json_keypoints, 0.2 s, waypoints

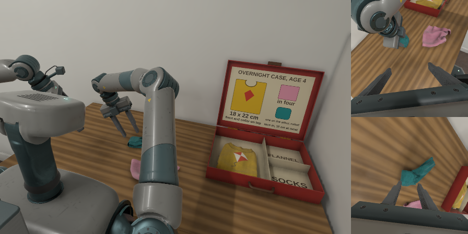R 595 74 77, 13 -39 -91, 29 -86 41, 55. L 446 224 190, 32 -42 -85, -79 -62 1, 128. Base. Camera -207 -337 651, 85 21 -48, 27 -96 6
{"right": {"points": [579.1, 121.1, 186.7, 583.8, 106.4, 62.0, 605.3, 42.0, 92.6]}, "left": {"points": [407.7, 274.7, 291.7, 388.1, 178.7, 190.5, 504.4, 269.9, 189.3]}, "base": [0.0, 0.0, 0.000]}

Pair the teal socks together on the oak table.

{"right": {"points": [582.8, 133.5, 162.1, 589.6, 110.5, 39.7, 608.9, 53.2, 70.4]}, "left": {"points": [407.9, 275.1, 291.5, 388.4, 179.1, 190.3, 504.5, 270.1, 189.1]}}
